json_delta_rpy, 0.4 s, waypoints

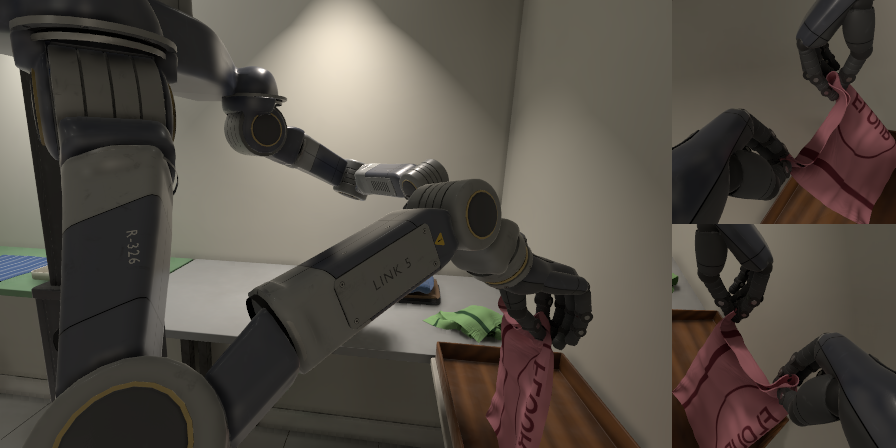R 548 -82 1030, 25 15 -96, 81 50 29, 0, tips 12 49 120, 20 58 126, 4 58 126, -13 50 122, -27 52 109. L 551 46 1031, 24 -16 -96, -79 54 -29, 0, tips 14 -51 120, 17 -59 126, 4 -50 122, -13 -51 121, -28 -52 109. Base. Camera 345 -550 1259, -12 97 -21, 99 13 2

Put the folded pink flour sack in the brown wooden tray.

{"right": {"position": {"x": 4.8, "y": -0.9, "z": -6.6}, "thumb": {"thumb_x": 7.7, "thumb_y": 23.5, "thumb_z": -14.2}, "index": {"index_x": -0.2, "index_y": -22.2, "index_z": -9.9}, "middle": {"middle_x": 0.8, "middle_y": -11.9, "middle_z": -6.4}, "ring": {"ring_x": 0.0, "ring_y": -0.1, "ring_z": 0.0}, "little": {"little_x": 0.1, "little_y": 0.0, "little_z": 0.0}}, "left": {"position": {"x": 4.3, "y": -0.2, "z": -7.5}, "rotation": {"roll": 0.0, "pitch": 0.0, "yaw": 0.2}, "thumb": {"thumb_x": 5.7, "thumb_y": -22.1, "thumb_z": -13.6}, "index": {"index_x": 2.4, "index_y": 23.1, "index_z": -9.8}, "middle": {"middle_x": 0.8, "middle_y": 3.0, "middle_z": -2.0}, "ring": {"ring_x": 0.0, "ring_y": 0.1, "ring_z": 0.0}, "little": {"little_x": 0.1, "little_y": 0.0, "little_z": 0.0}}, "base": {"forward": 0.1, "left": 0.2, "turn_left": 0.0}}
